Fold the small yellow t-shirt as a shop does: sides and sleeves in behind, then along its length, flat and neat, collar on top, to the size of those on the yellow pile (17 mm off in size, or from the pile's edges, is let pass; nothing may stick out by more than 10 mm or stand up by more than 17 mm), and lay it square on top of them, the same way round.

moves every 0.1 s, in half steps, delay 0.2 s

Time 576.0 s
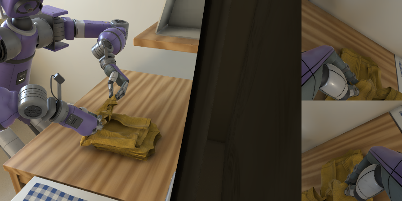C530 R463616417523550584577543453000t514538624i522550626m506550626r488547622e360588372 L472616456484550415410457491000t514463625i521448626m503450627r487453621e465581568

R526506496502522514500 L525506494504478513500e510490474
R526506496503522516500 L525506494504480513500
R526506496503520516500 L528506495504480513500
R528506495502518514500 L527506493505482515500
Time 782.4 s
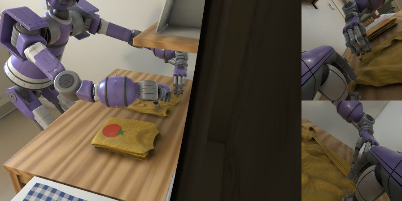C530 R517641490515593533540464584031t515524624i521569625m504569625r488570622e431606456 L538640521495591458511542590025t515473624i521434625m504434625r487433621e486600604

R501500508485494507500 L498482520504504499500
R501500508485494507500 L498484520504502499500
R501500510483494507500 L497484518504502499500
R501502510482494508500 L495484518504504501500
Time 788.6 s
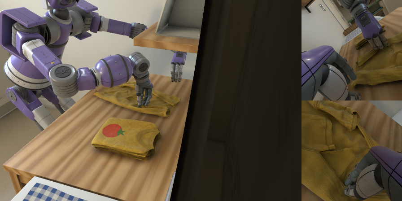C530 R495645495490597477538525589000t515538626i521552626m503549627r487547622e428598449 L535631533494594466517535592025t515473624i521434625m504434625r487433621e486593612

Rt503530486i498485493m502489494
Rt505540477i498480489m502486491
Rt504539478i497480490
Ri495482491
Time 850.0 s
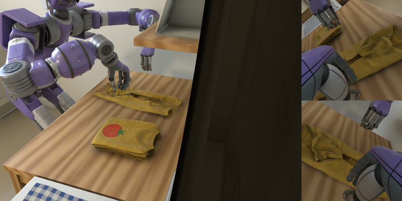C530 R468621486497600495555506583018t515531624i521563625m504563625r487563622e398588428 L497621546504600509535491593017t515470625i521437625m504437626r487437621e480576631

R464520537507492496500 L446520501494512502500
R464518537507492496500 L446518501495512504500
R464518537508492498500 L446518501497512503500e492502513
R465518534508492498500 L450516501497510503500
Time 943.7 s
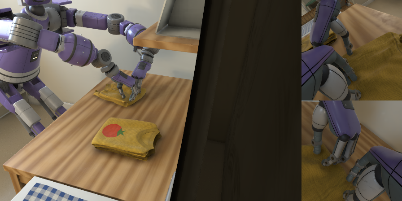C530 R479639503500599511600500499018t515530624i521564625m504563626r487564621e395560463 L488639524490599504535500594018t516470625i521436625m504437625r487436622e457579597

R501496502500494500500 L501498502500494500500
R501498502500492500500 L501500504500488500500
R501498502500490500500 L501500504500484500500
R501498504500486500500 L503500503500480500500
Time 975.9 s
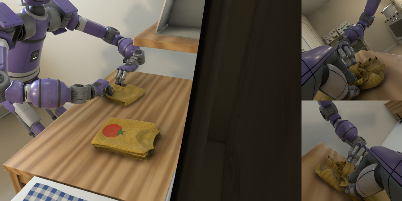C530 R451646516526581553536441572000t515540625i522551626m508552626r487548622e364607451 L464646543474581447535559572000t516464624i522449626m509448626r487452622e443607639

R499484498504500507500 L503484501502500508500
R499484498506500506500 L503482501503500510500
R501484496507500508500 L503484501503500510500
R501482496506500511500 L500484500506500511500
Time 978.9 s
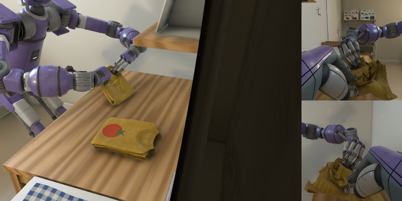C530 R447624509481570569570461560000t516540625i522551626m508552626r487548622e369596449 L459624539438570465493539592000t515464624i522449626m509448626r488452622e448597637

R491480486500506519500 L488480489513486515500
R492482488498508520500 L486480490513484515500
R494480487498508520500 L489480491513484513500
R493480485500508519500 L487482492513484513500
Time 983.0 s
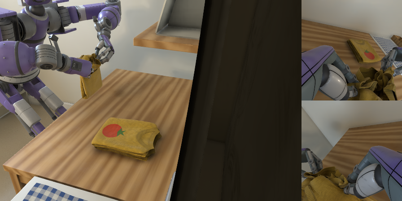C530 R435605494488554583598518502000t517540625i522551626m508551626r487548622e342577440 L442605526453554430412482545000t512463624i522451625m505447627r488452622e447567646

R497498490501512504500 L501500508499488504500
R497498490501512504500 L501500508501488504500
R498500492501510504500 L500500506501490504500
R498500494501506502500 L499500504501494502500
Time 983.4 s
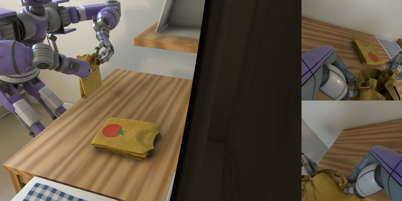C530 R434605492494553585598521494000t517540625i522551626m508551626r487548622e339576440 L442605528457553427410479538000t511463624i522451625m505447627r488452622e446569647

L501500502501496502500
R500500500500502500500
hold
hold
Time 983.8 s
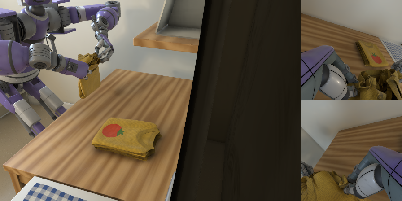C530 R434605491497552585597522490000t517540625i522551626m508551626r487548622e338576440 L443605528460552425408477533000t511463624i522451625m505447627r488452622e446569647

hold
hold
hold
B502498500
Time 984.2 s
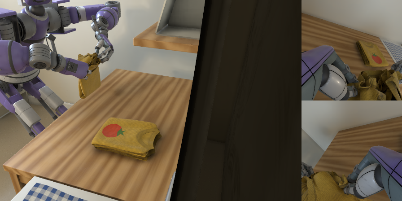C530 R434605491497552585597522490000t517540625i522551626m508551626r487548622e338576440 L443605528460552425409477533000t511463624i522451625m505447627r488452622e446569647

B504494500
B506489500
B508484500
B511480500
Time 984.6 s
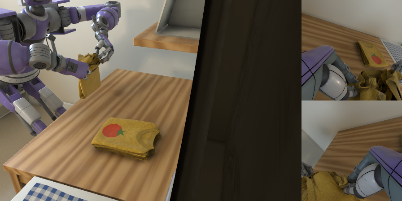C530 R435605489497552585597522490000t517540625i522551626m508551626r487548622e338576438 L443605526460552425409477533000t511463624i522451625m505447627r488452622e447569645

B513476500
B515472499
B517468499
L499500498 B518466500
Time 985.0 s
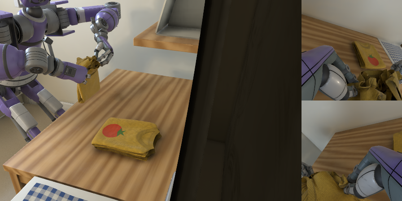C530 R436605477497553585597522490000t517540625i522551626m508551626r487548622e339576426 L444605515460552425409477533000t511463624i522451625m505447627r488452622e448569633

B519466500
B520464499
B520464499
B520463500
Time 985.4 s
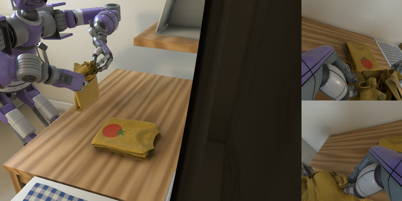C530 R437605460497552585597522489000t517540625i522551626m508551626r487548622e341576409 L446605497459552425409477534000t511463624i522451625m505447627r488452622e450569616

B519464500
B519465500
B518467499
B516470499
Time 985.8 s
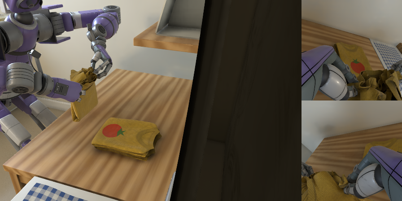C530 R439605442497552585597522489000t517540625i522551626m508551626r487548622e342576391 L447605479459552425409477534000t511463624i522451625m505447627r488452622e451569598

B514473500
B512478500
B510482500
B508486500
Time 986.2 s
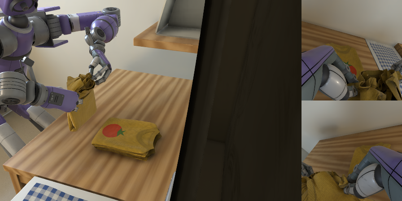C530 R440605428497552585597522489000t517540625i522551626m508551626r487548622e343576378 L448605465459552425409477534000t511463624i522451625m505447627r488452622e453569584

B505490500
B502495500
hold
hold
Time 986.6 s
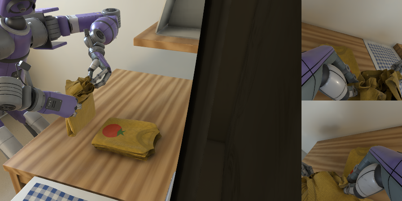C530 R440605423497552585597522489000t517540625i522551626m508551626r487548622e344576372 L449605460459552425409477534000t511463624i522451625m505447627r488452622e453569579

hold
hold
hold
hold
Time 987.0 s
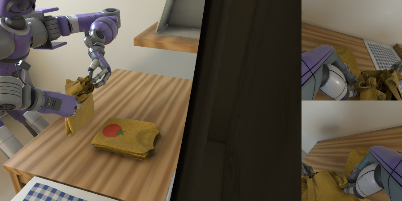C530 R440605423497552585597522489000t517540625i522551626m508551626r487548622e344576373 L449605460459552425409477534000t511463624i522451625m505447627r488452622e453569579

hold
R500500500
hold
hold
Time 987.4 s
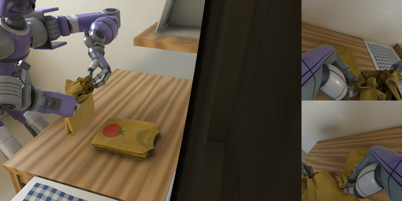C530 R440605423497552585597522489000t517540625i522551626m508551626r487548622e344576373 L449605460459552425409477534000t511463624i521451625m505447627r488452622e453569579

hold
hold
hold
hold
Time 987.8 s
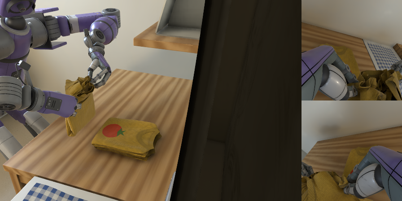C530 R440605423497552585597522489000t517540625i522551626m508551626r487548622e344576373 L449605460459552425409477534000t511463624i521451625m505447627r488452622e453569579

hold
hold
hold
hold
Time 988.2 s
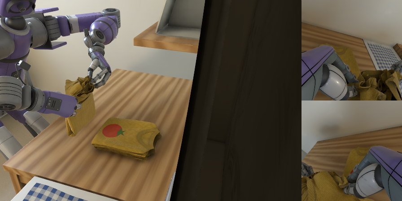C530 R440605423497552585597522489000t517540625i522551626m508551626r487548622e344576373 L449605460459552425409477534000t511463624i521451625m505447627r488452622e453569579

hold
hold
hold
hold
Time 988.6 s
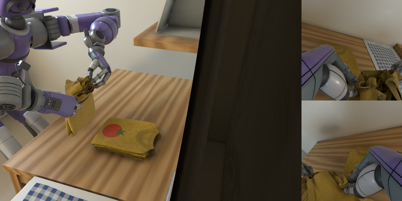C530 R440605423497552585597522489000t517540625i522551626m508551626r487548622e344576373 L449605460459552425409477534000t511463624i521451625m505447627r488452622e453569579

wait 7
R502500499500502500500 L502500499500498500500
R506500498501504502500 L506500500501496502500
R511502496501508504500 L512502498501492504500
R517502495502512506500 L518502498501488504500
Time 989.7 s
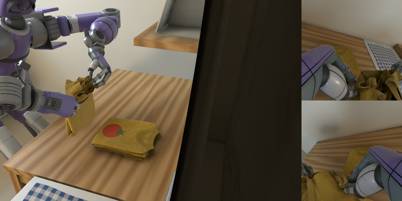C530 R441605423498552585597522488000t517540625i522551626m508551626r487548622e344576373 L449605460460552425408477533000t511463624i521451625m505447627r488452622e453569579

R519504494502514506500 L522504497500486506500
R523504495502516506500 L524504496500484506500
R525504494502518508500 L526504496502482508500
R527504493501520510500 L528504495502480508500
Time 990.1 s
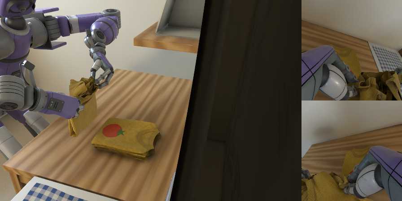C530 R445605422504551586594526480000t517540625i522551626m508551626r487548622e346576372 L454605460465551421407473524000t511463624i521451625m505447627r488452622e454570578

R529504491501520510500 L528504495502480508500
R529504493501520508500 L528504495503480510500
R525506494501518508500 L528506495503482510500
R523506493501518508500 L526506496502482508500e507492483
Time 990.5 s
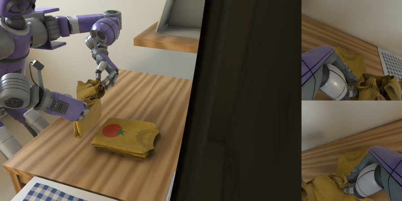C530 R451606421512551585589533468000t517540625i522551626m508551626r487548622e350575372 L460606459473550418406467511000t511463624i521451625m505447627r488452622e456571575

R523506493501518508500 L524506496504484507500
R523504495502516508500 L522504495502484508500
R523506495502516508500 L522506495502484508500
R523508495503516510500 L523508495502484508500
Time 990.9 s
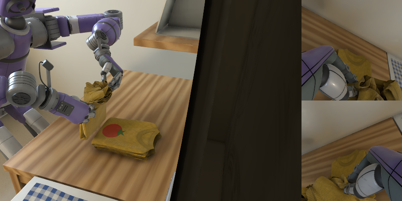C530 R457607419520551584581538457000t517540625i522551626m508551626r487548622e353574373 L466607458481551416408462498000t511463624i521451625m505447627r488452622e457570571

R521508493503516510500 L522510497501484510500
R521510493503516510500 L522510497501484510500
R521510493503514510500 L522508495501484510500
R521510493503514510500e520488502 L523508495501484510500
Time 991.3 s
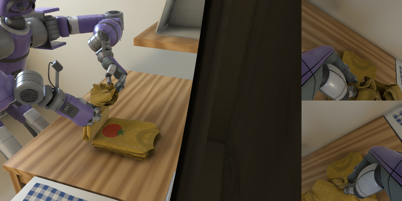C530 R462609418527550582573545449000t517540625i522551626m508551626r487548622e358573373 L471609457487551415412455486000t511463624i521451625m505446627r488452622e459571568

R522510495503516510500 L522510495501486510500
R522510495503516510500 L522510495501486510500e505496484
R520510496501514510500 L520510496503486510500
R519510494501512510500 L517510495503488510500
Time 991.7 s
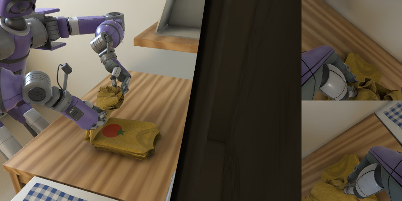C530 R467612417532550580563551442000t517540625i522551626m508551626r487548622e363571374 L476611455493551414417449477000t510463624i521451625m505446627r488452622e460571565

R517510495503512510500 L517512495501488510500
R515510495503512510500 L518510496503488510500
R516512497502512512500 L516512497503488510500
R516512497502512512500 L516510497503488510500
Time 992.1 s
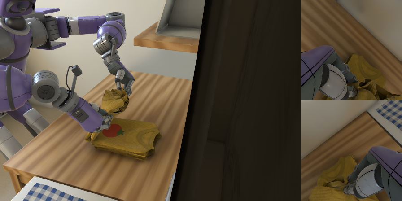C530 R471614416536551578554557438000t517540625i522551626m508550626r487548622e368570375 L480614454497552414424443468000t510463623i521451625m505446627r488452622e461571561

R516512497503512510500 L516512497504488511500
R515512495503510510500 L516512497503490510500
R515512495501510510500 L513514496503490510500
R516512497501510510500 L513514496504490511500
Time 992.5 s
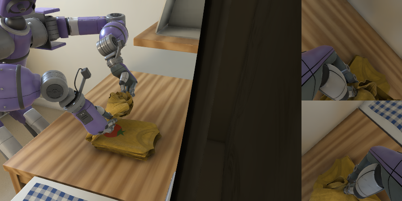C530 R475616415538553576543562435000t517540625i522551626m508550626r487548622e372570376 L484616454500553416432438461000t510463623i521451625m505446627r488452622e462572558

R514512498502508512500 L514512498504492511500
R511512496501508510500 L514510498503492510500
R508508498502504506500 L508506498
R502504499501502502500 L502502499
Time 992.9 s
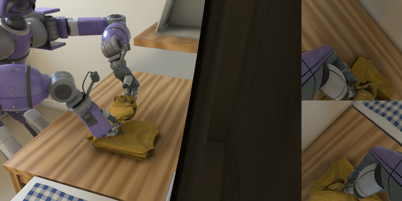C530 R478619414539555574534566433000t517540625i522551626m508550626r487548622e377570378 L487619453502556417440434455000t510463623i521452625m505446627r488452622e463572555

hold
R500498500500500500500
hold
hold
